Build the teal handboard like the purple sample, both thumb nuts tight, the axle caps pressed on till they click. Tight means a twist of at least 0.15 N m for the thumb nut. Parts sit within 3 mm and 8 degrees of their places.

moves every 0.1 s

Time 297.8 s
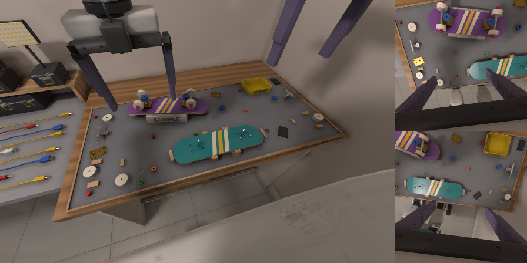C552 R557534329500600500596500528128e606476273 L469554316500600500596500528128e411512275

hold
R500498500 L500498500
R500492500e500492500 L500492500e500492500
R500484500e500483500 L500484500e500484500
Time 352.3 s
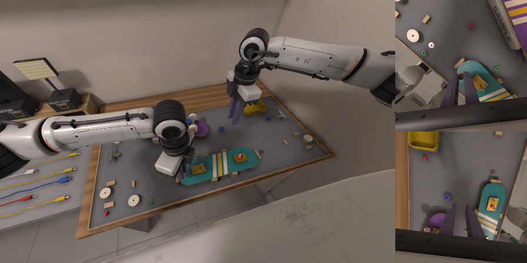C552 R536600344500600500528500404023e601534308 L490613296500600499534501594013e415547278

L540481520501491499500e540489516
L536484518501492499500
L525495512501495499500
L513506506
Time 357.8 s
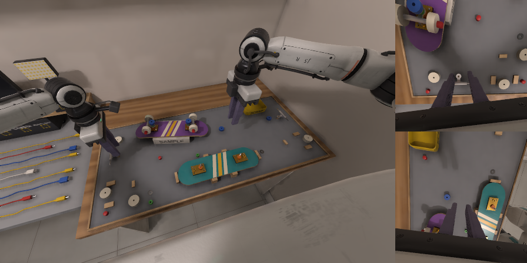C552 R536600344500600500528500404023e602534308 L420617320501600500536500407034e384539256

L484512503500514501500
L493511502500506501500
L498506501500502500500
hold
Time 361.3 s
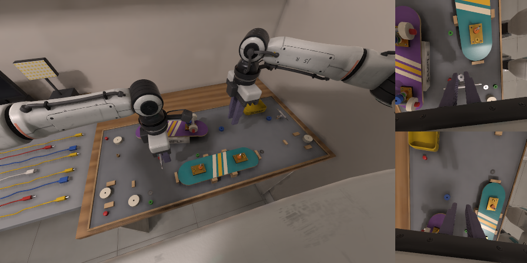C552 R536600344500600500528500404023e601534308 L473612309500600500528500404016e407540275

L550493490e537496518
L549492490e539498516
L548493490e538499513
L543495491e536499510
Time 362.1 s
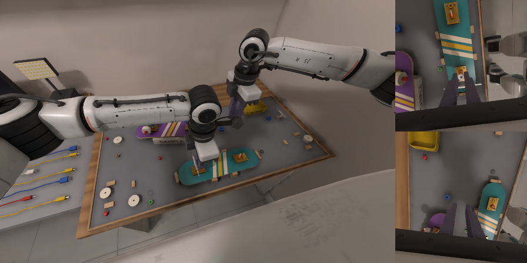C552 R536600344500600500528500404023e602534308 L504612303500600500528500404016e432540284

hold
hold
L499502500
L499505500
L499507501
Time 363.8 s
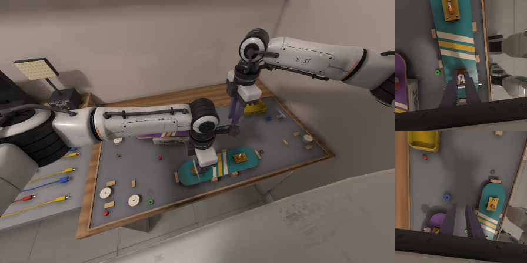C552 R536600344500600500528500404023e602534308 L504620304500600500528500404016e432545283

hold
L500501500500500500515
L500501500500500500510
hold
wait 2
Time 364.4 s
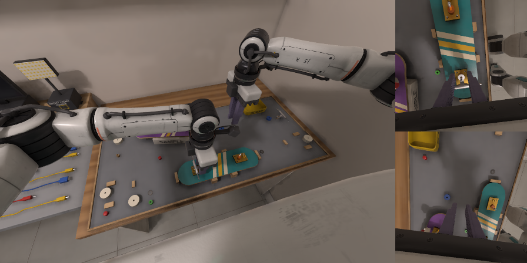C552 R536600344500600500528500404023e602534308 L504620304500600500528500404031e432545283

hold
R503501501500504500511 L500490500
R510503504500512500500 L500473500
R516504508500521500500 L493464502
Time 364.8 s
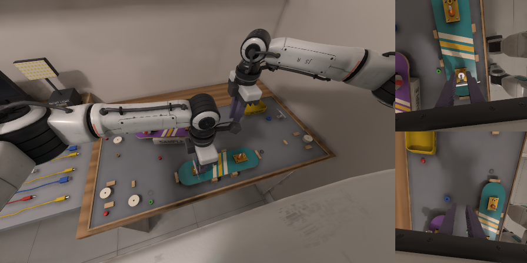C552 R537600344500600500523500403024e603534307 L504617303500600500528500404026e432542283

R521505510500528500500 L481468507
R524506511500531500500 L468475512e475483496
R524507511500532500500 L460479515
R524506511500532500500 L458482515
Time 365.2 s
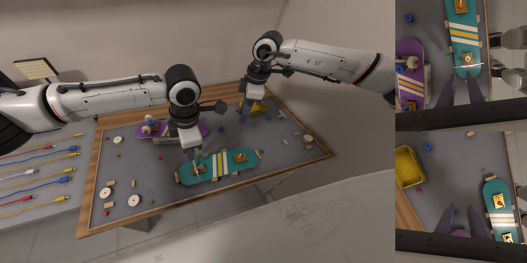C552 R547603349500600500474500403034e607535304 L491602308500600501528501404026e421534282

R524506511500532500500 L459484515
R524507511500532500500 L467490512
R525507511500531500500e507499494 L480502507
R525506511500531500500e507499494 L491508503
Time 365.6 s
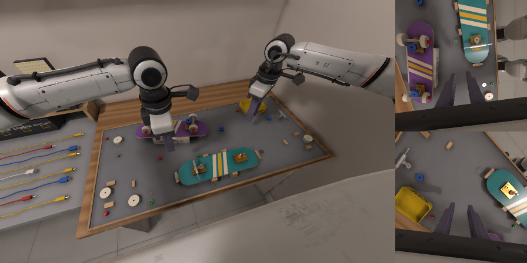C552 R557605354500600500436500423034e611536301 L478598313500600500528500404026e411533278

R525506511500532500500e506499495
R524506511500532500500
R524505512501532500500
R524507512500532499500
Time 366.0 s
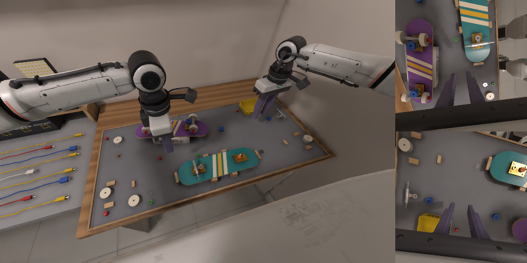C552 R568608358499600500407499462034e613536298 L477600313500600500528500404026e411534277

R524507511500531499500
R524506511500531500500
R525506511500532500500
R524506511500532500500
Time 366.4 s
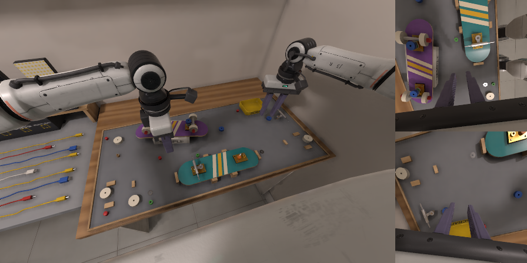C552 R580611364499600499401500517034e614537298 L477600313500600500528500404026e411534277

R524506512501531499500
R524506512501531499500
R524507511500532500500
R524507511500532500500
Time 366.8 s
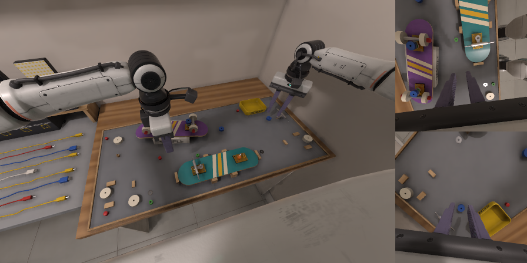C552 R591614369499600500421500562034e613538298 L477600313500600500528500404026e411534277

R524506511500531499500
R524506511500531499500
R523506511500530500500
R518508509501524500500
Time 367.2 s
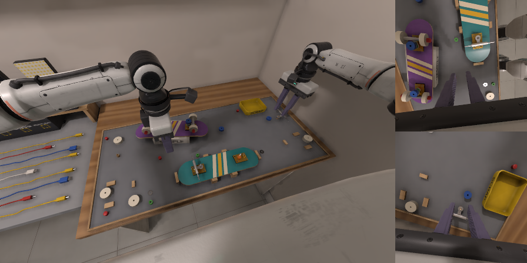C552 R601617374499600499459500591034e610540301 L477600313500600500528500404026e411534277

R511513505501514499500
R505512502500506499500
R502506501
hold
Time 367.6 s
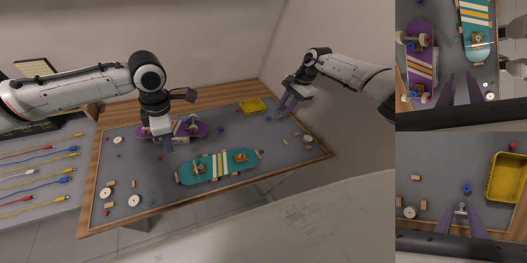C552 R605621375500600500472500596034e609542302 L477600313500600500528500404026e411534277

hold
R500511501
R501521502
R500520502
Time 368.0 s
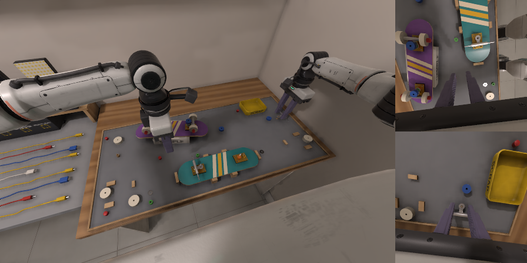C552 R605626376500600500472500596034e607544303 L477600313500600500528500404026e411534277

R500512501
R500505500
hold
hold
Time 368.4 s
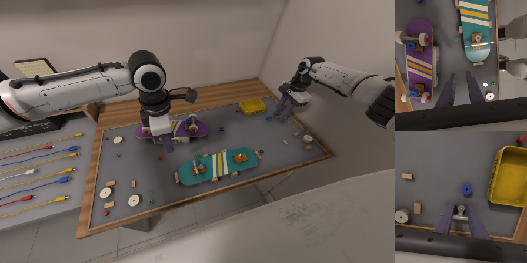C552 R605629376500600500472500596034e606545303 L477600313500600500528500404026e411534277

R500500500500501500475
hold
hold
hold
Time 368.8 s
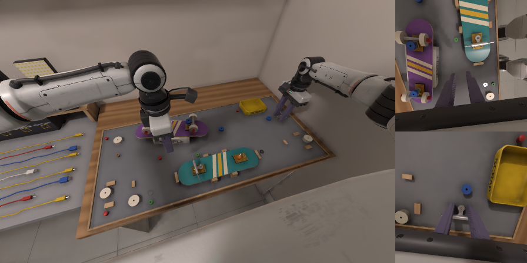C552 R605629376500600500472500596034e606545303 L477600313500600500528500404026e411534277

hold
hold
hold
hold
R500490500
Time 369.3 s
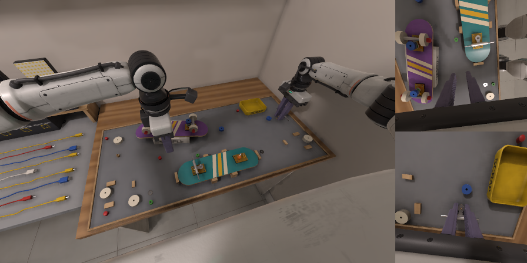C552 R605629376500600500472500596016e606545303 L477600313500600500528500404026e411534277

R498480498
R489477489e517485489
R478480479
R469486470
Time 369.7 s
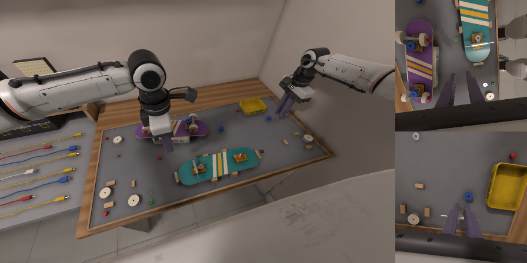C552 R598619370501600501472500596016e613539298 L477599313500600500528500404026e411533277

R465491465
R464493464
R463493464
R462493464
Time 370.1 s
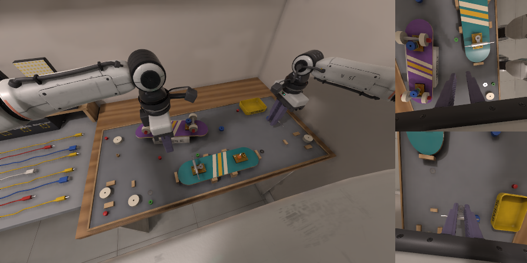C552 R582616354501600501472499596016e620537291 L477599313500600500528500404026e411533277

R463493464
R463493464
R463493464
R463493464
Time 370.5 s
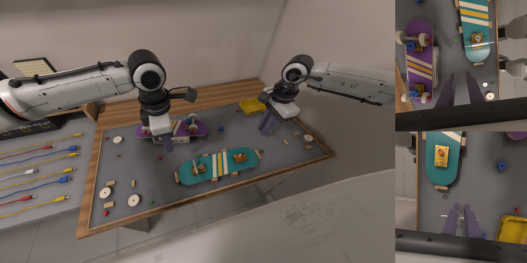C552 R566613338501600501472500596016e622537289 L477599313500600500528500404026e411533277

R463493464
R463493464e493498509
R463493465
R464493466
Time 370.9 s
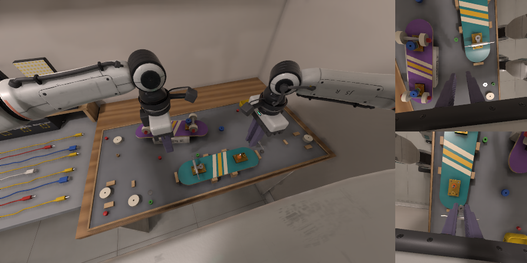C552 R550609323500600501472499596016e619536292 L477600313500600500528500404026e411533277

R468496469
R478503479
R489509489
R496508496
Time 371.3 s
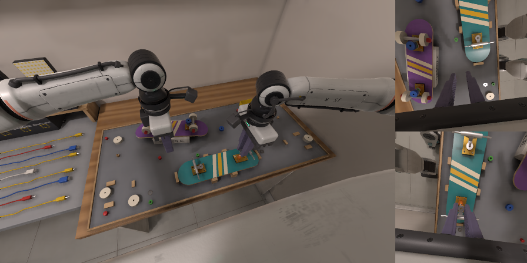C552 R542611314500600500472500596016e614538297 L477600313500600500528500404026e411533277

R499503499500499501500
hold
R500500500500500500500
hold
R501501500500501500500
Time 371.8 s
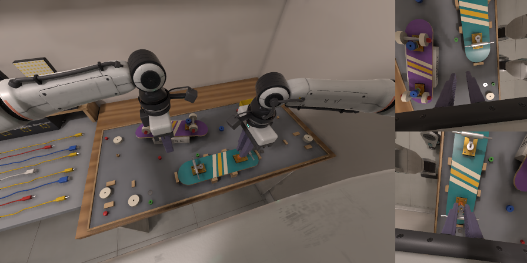C552 R541611314500600500472500596016e614539297 L477600313500600500528500404026e411533277

R501503500500502500500
R501504500500502500500
R500504500
R500505500
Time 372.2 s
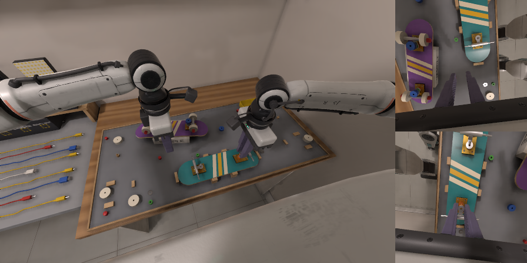C552 R542613314500600500474500597016e615539297 L477600313500600500528500404026e411533277

R500506500
R500504500
hold
hold
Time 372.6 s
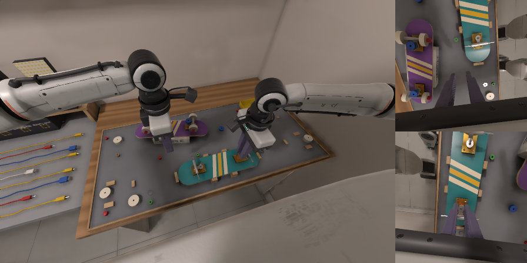C552 R542615314500600500474500597016e615540297 L477600313500600500528500404026e411533277

R500505500
R499510500
R499510500
R500508500
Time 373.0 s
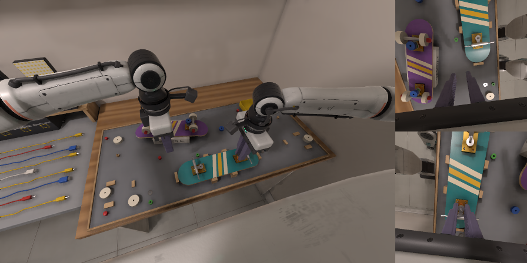C552 R541618314500600500474500597016e614541297 L477600313500600500528500404026e411533277

R500506500
R499504500
R499502500
hold
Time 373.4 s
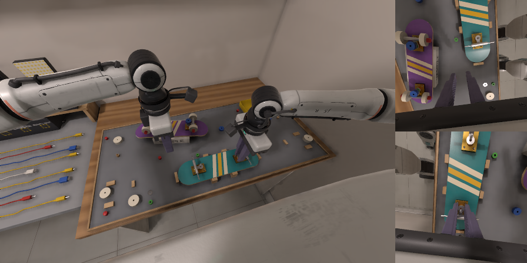C552 R541620314500600500474500597016e614542297 L477600313500600500528500404026e411533277

hold
R500501500500500500515
R500501500500500500510
hold
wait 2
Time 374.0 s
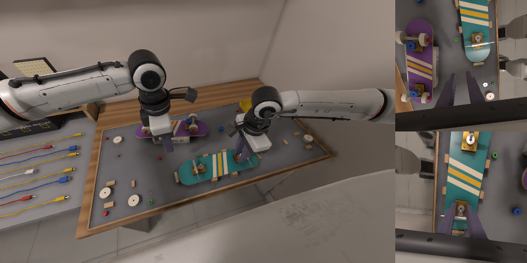C552 R541620314500600500474500597026e614542297 L477600313500600500528500404026e411533277

hold
R500490500 L498502496500496500504
R500473500 L495506489500489500500
R500463505 L492510481500481500500
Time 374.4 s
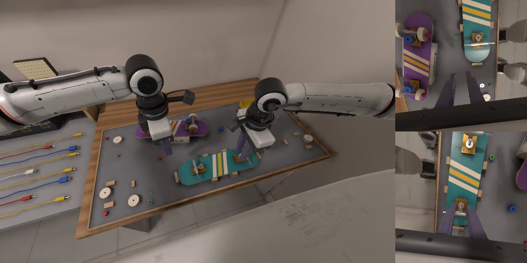C552 R541612315500600500474500597026e614540297 L475601310500600500539500408026e409534276

R501463514e499484503 L489513475500474500500e483505490
R503468523 L488515472499471500500
R504473528 L488515471499470500500
R503483525 L487515471500470500500
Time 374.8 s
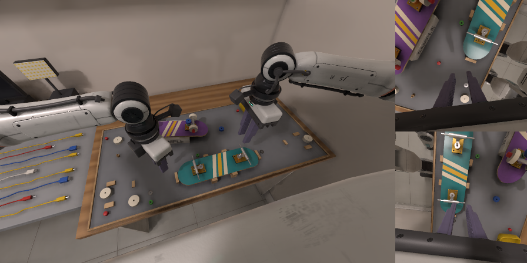C552 R543599325500600500474500597026e614535298 L470608298500600500575500434030e401538271

R502497516 L487515471500470500500
R501505507 L488515471499470500500
L488515471499470500500
L488515472500470500500
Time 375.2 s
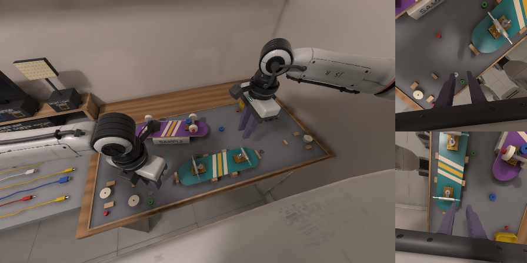C552 R543600328500600500474500597026e612535299 L464615285500600500597500474030e393543264

L488514473500472500500e485508484
L491514479499478500500
L495516488499487500500
L498514494499495500500
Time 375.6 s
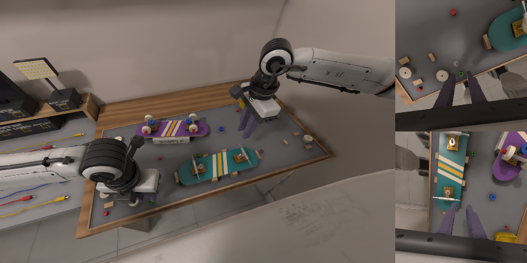C552 R543600328500600500474500597026e613535299 L461621277500600500600500502030e389547259

L499506498500499500500
L500501500
hold
hold
L500511500
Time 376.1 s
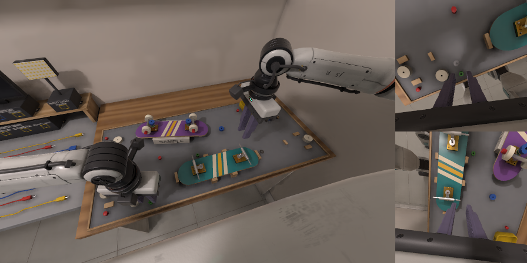C552 R543600328500600500474500597026e613535299 L461622277500600500600500502030e388548258

L500520500
L499519499
L500512500
L500506500
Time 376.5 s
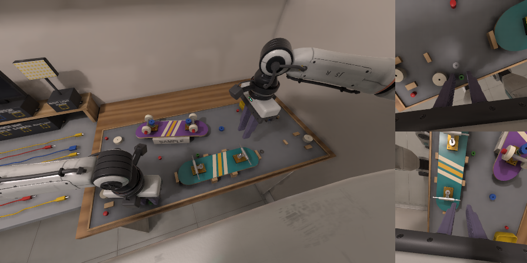C552 R543600328500600500474500597026e613535299 L461629277500600500600500502030e389552257

hold
hold
L500500500500500500476
hold
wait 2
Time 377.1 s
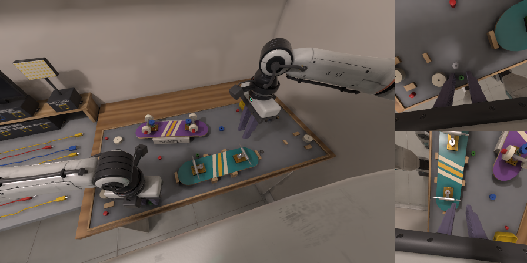C552 R543600328500600500474500597026e613535299 L461630277500600500600500502030e389552257

hold
hold
hold
hold
L500493500
